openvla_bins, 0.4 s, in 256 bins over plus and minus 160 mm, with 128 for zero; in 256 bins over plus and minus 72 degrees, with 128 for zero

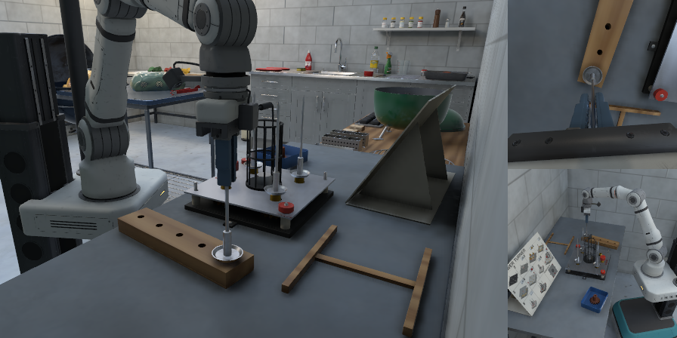R -42 11 580, -1 95 32, 29 -30 91, 10. Base. Camera 356, 1 -95 -31

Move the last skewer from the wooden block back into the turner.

128 124 126 128 128 128 1 128 128 128
